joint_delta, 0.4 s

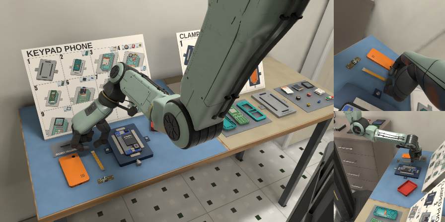R joints 25 10 73 37 -81 -90, 524 -72 22, 0 0 -100, 51 86 0, 2, tips 22 41 128, 24 72 131, 7 52 89, -13 49 80. Torso joints 790. Camera -8 363 682, 41 -68 -60, -83 -56 7

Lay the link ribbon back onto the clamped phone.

R499517456502501457501t500500500i500500500m501500500r500500500
